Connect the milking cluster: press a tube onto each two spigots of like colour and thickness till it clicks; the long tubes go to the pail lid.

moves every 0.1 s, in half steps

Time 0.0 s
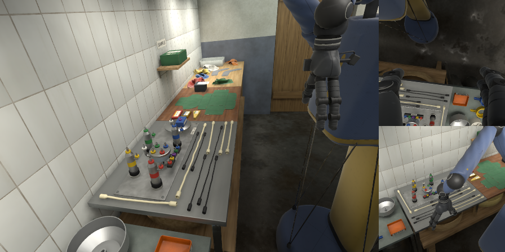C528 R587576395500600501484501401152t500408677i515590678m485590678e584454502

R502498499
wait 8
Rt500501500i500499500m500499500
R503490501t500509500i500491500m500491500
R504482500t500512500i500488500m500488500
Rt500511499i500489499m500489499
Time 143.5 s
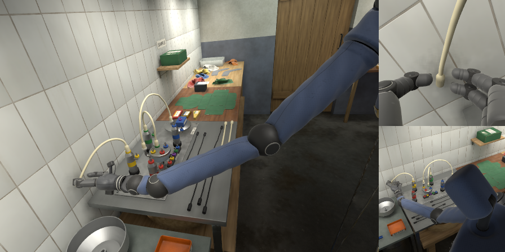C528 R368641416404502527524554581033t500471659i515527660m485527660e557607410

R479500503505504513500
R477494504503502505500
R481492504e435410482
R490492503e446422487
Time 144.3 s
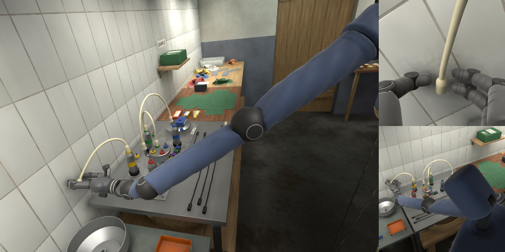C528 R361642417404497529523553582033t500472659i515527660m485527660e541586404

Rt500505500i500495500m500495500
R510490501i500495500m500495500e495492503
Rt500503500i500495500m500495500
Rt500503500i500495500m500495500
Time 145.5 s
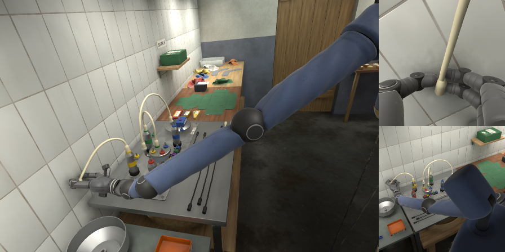C528 R361642418404497529523553582009t500482657i515511657m485516659e541587404

hold
Ri500493497e494490501
Rt500513493i500492497m500487495
Re494492501
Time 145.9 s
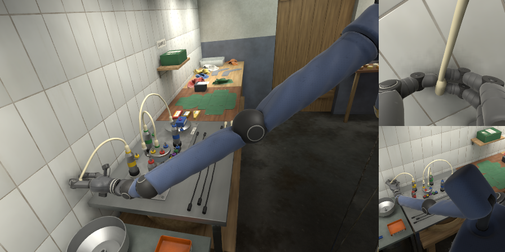C528 R361641417404497529523553581008t500482658i515510657m485515659e542588404

Rt500514492
R510494501
Re489482501
hold
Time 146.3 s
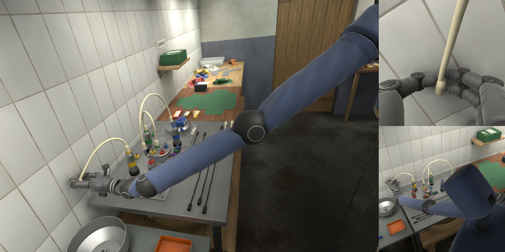C528 R361642418404497529523553581008t500482658i515510657m485515659e543589403

hold
hold
hold
hold
R510490501
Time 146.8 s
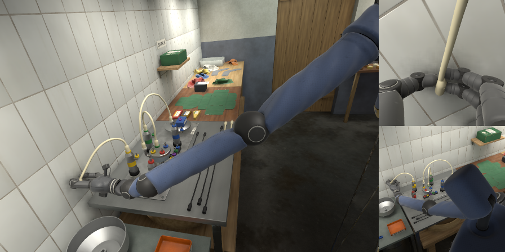C528 R361641418404497529523553582008t500482658i515510657m485515659e543590403

R513490502
hold
hold
hold
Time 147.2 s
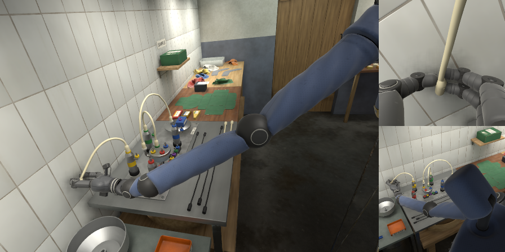C528 R362641418404497529523553582008t500482658i515510657m485515659e545593403

hold
B497502500
B487510500
B473519501
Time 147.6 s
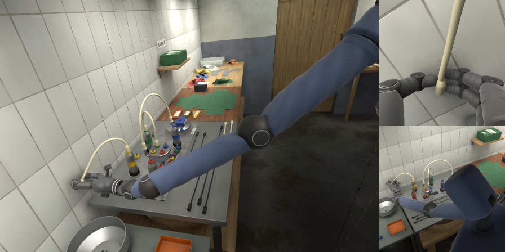C528 R364643416404498529523553581008t500482658i515510657m485515659e548593402

B463526501
R520476495 B460528501
R517484502 B463526501
R508498509 B473519501
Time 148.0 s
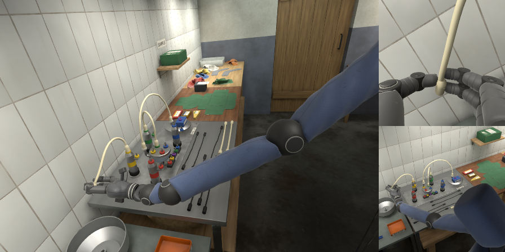C528 R385639405404496528522553582008t500482658i515510657m485515659e567595392

B487510500
R489512509
R488508502
hold
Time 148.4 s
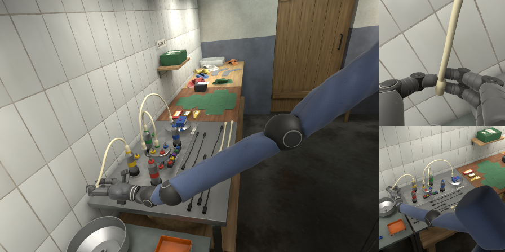C528 R384642406404498529523553582008t500482658i515510657m485515659e566590391

hold
hold
hold
hold
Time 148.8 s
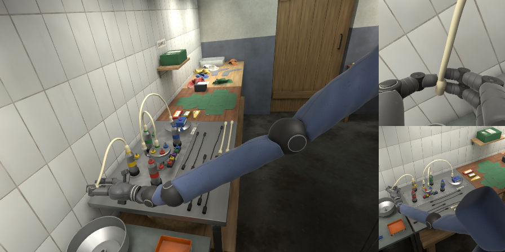C528 R385640404404497528523553582008t500482658i515510657m485515659e569593390

hold
hold
hold
R510490497
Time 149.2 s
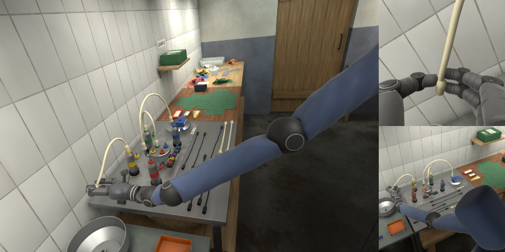C528 R384641405404497528523553582008t500482658i515510657m485515659e568592391

R510490497
R510488501503502498500
R510482506508504493500
R518476511511508487500t500513493i500493497
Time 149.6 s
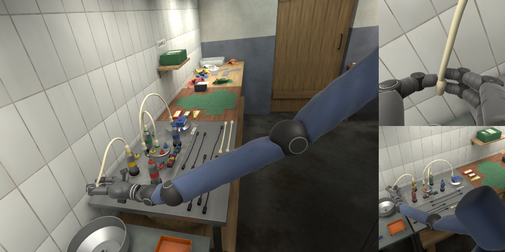C528 R385640405404499530525550583008t500482658i515510657m485515659e570595390

R527468519514512485500
R540460526517514481500
R549454534519514480500
R558454538519516480500
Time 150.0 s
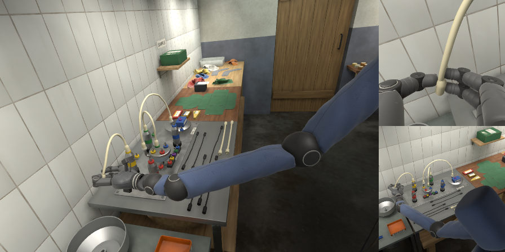C528 R394632412408509539540534585008t500482658i515510657m485515659e580607389

R566456543519516480500e534536511
R571458545517516481500e533534513
R578462552515518482500e532530512
R580466556513518483500e531528510
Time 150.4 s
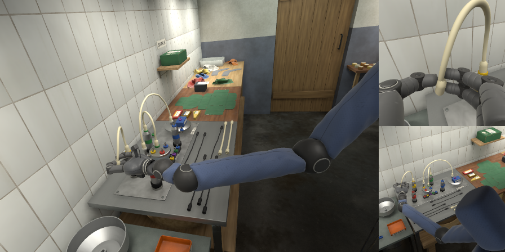C528 R407625421414515549551519584008t500482658i515510657m485515659e590616391

R583474561513518486500e530526513
R582482568508518486500e527524515
R579492575506518487500e523520519
R571502584505518488500e516514523
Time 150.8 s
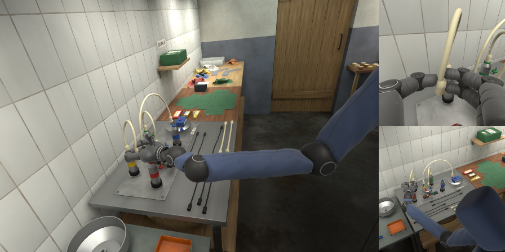C528 R426622438424522561563507577008t500482658i515510657m485515660e598623395

R561514592504518486500e509508527
R547518595504516486500e497500532
R531524595504514486500e488494535
R516526585502512487500e479486532
